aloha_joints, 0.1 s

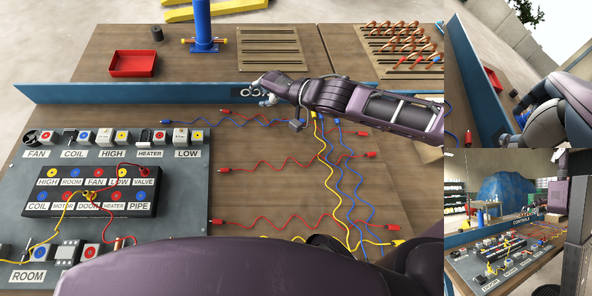R joints 70 63 -89 119 40 -19 35, 492 -97 188, 33 31 -89, 60 66 45, 16, tips 13 19 104, 13 59 105, 6 36 62, -8 34 55, -18 33 50. Torso joints 725. Base. Head 0 62. Camera 115 -3 606, 47 0 -88, 0 -100 0
[1.220, 1.101, -1.560, 2.082, 0.703, -0.333, 0.607, 0.20, 0.013, 0.019, 0.104, 0.013, 0.059, 0.105, 0.006, 0.036, 0.062, -0.008, 0.034, 0.055, -0.018, 0.033, 0.050, 0.725, 0.000, 0.000, 0.000, -0.001, 1.083]

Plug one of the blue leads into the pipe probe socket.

[1.222, 1.231, -1.610, 2.046, 0.576, -0.194, 0.403, 0.20, 0.013, 0.019, 0.104, 0.013, 0.059, 0.105, 0.006, 0.036, 0.062, -0.008, 0.034, 0.055, -0.018, 0.033, 0.050, 0.725, 0.000, 0.000, 0.000, 0.002, 1.082]
